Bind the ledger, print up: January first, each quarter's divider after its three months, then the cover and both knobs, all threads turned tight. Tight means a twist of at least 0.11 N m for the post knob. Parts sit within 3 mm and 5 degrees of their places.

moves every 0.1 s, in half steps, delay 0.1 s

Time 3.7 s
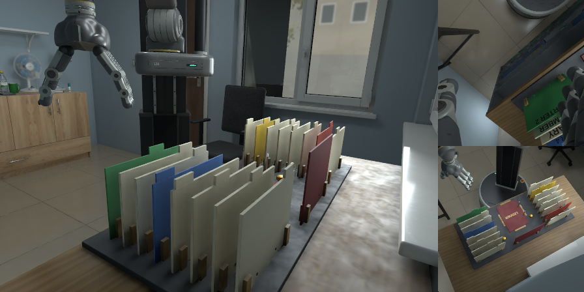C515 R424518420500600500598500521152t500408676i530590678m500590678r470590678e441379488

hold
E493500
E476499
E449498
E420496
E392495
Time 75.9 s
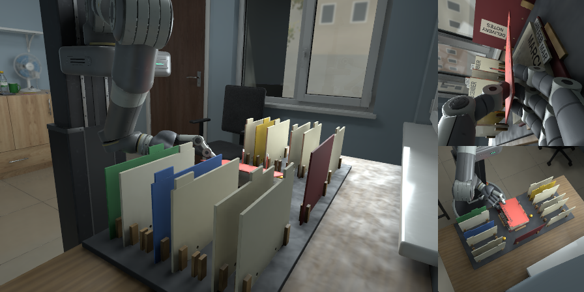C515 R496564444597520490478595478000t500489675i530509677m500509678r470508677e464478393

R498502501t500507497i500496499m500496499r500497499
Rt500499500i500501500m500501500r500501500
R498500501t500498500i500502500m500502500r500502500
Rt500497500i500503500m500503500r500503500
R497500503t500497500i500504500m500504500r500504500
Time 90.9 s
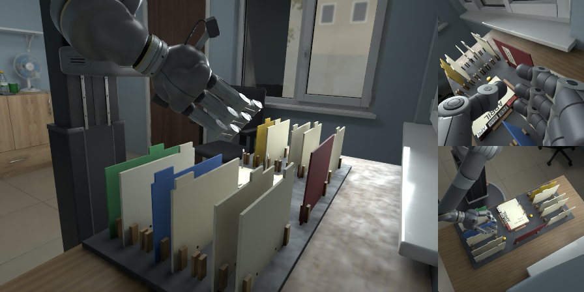C515 R511518378574551544528536411010t500482676i530516678m500516678r470516678e481416417

R499514379463464502500
R495526387463464502500e481560448
R491536395463464502500e481568448
R489544402464464501500e476570452
R487550412464464501500e476570455
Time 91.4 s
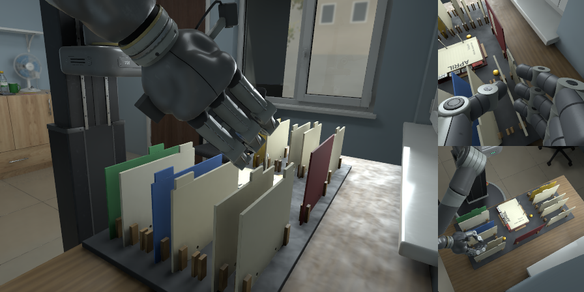C515 R509525347555569548560508420010t500482676i530516678m500516678r470516678e474433402

R488552426467468501500e479564465
R493548444472472500500
R495542460477478501500
R498536473482484500500
R504532489489490499500
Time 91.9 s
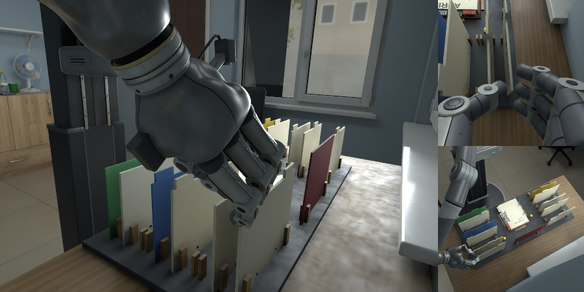C515 R507537332542580542578492438010t500482676i530516678m500516678r470516678e469447395

R510530502494496499500
R512530511
R511526514
R508516509
hold
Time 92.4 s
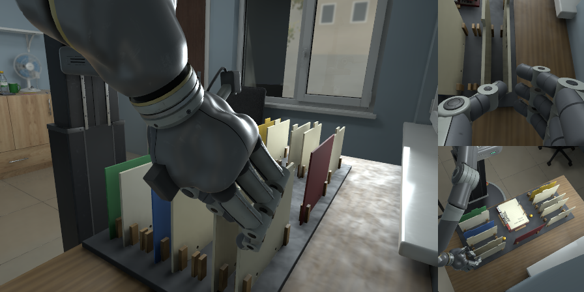C515 R509544334541581541579490440010t500482676i530516678m500516678r470516678e471450396

hold
R498502501t500502500i500497500m500498500r500498500
Rt500505500i500495500m500495500r500496500
R498502501i500495500r500496500
Rt500504500i500494500m500495500r500495500
R498500501t500505500i500495500m500495500r500495500
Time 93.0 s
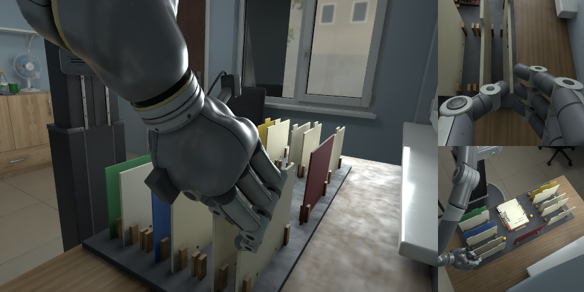C515 R509544334542581541579490440003t500486676i530511678m500512678r470512678e471450396

R497500500t500499500m500500499r500495500
R493500495t500502499i500499499m500498499r500500499
R490498488t500506497i500498498m500495498r500499499
R488498482t500511495i500496497m500493497r500498498
R487498477t500511495i500496498m500492497r500497498
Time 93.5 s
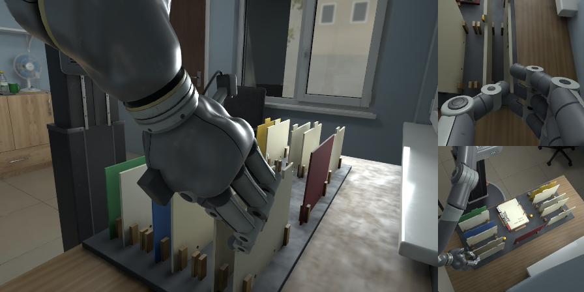C515 R507544332541581541579490440001t500487676i530506677m500512678r470509677e470450395

R489498483r500497499
R491500489m500491497
R498500494i500497499
hold
hold
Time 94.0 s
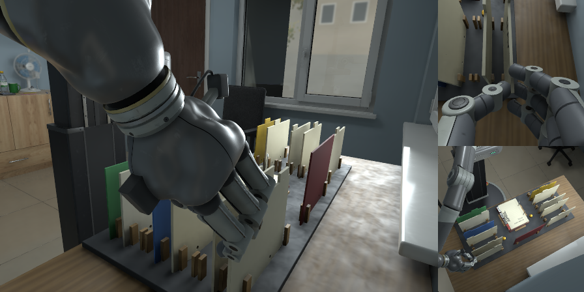C515 R505544329542581541579490440000t500489675i530505676m500512678r470505676e465454392

hold
hold
R500498500t500504498i500498499m500495498
R502498499500498500500t500501500i500501500m500499500
R502498499t500498500i500502500m500502500r500502500
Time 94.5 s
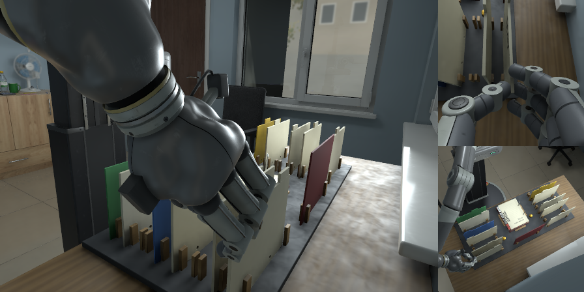C515 R505544329541581541579490440001t500488675i530505676m500512679r470505676e465454392

R501498502502500499500t500497500i500503500m500503500r500503500
R504500505t500496499i500504500m500504499r500505500
R505502509503502497500t500497500i500504500m500503500
R505506509506502495500i500506501m500502500r500505501
R504512507508502491500t500498501i500505501m500501500r500505502
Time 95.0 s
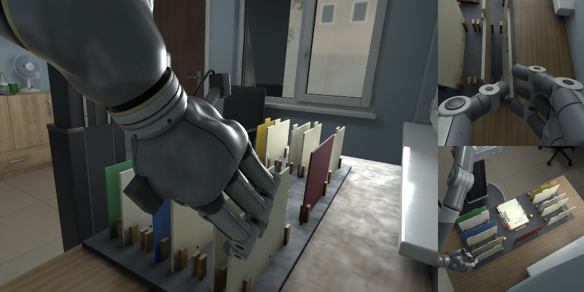C515 R507544330544579543579490439009t500484675i530511677m500517678r470510676e465455392

R504518507511502488500t500498501i500505501m500499500r500505502
R505518509513502487500i500503501
R504516507511502488500
R505512506508502491500t500499500
R501506504506502495500r500501500
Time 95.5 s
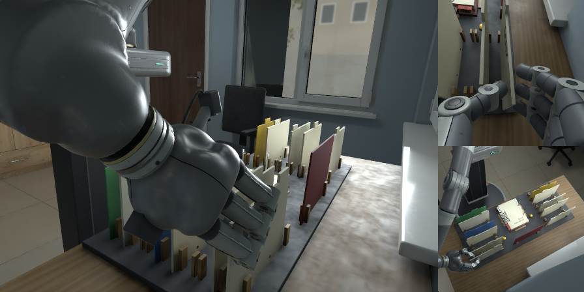C515 R508548332551570549577488437010t500483676i530515678m500516678r470515678e459462389

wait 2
R500500500
hold
Rt500504500i500496500m500495500r500496500
R501502502t500505500m500494500
Ri500495500m500494500r500495500
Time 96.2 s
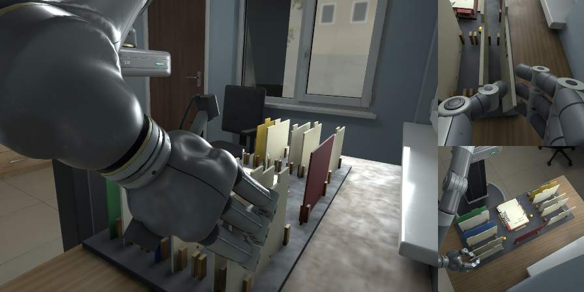C515 R508549332553568550576488436007t500484676i530514678m500514678r470514678e458465388

R501502502t500505500i500495500m500494499r500495500
R501502502t500499500i500499500m500499499r500495500
Rt500505498i500498499m500496498r500498499
R500502500t500515492i500493496m500491496r500494496
R499500498t500525487i500488494m500486494r500489494
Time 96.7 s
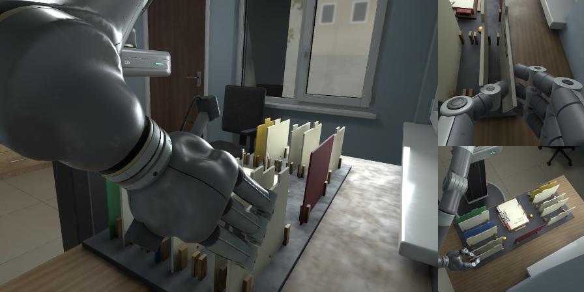C515 R508549333553568550576488436001t500486676i530511678m500510678r470510678e458465388

R497498497t500527485i500486494m500485493r500487494
R499488498
R500476500
R502456499e515468506
R500442500
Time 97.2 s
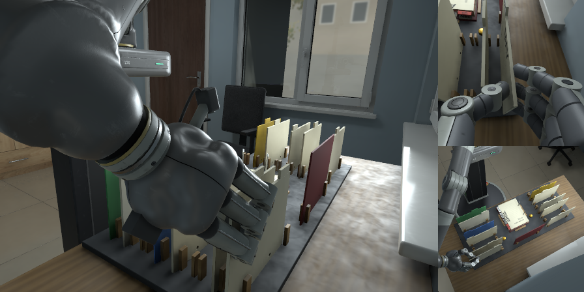C515 R508544332553569550576488436000t500488675i530510678m500510678r470510677e459461389

R504438505
R508442509506502501500
R523440522514506501500
R536438538523510502500
R552434556531514503500
